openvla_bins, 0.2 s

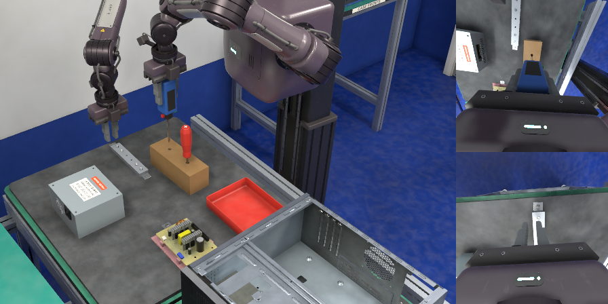R -358 -50 1898, -2 79 61, 77 -38 52, 17. L -172 -154 1728, -2 79 62, 75 -40 54, 42. Base. Camera 1183, 2 -79 -61

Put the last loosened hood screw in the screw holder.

127 128 128 127 131 130 39 128 129 129 128 128 128 74 128 128 128
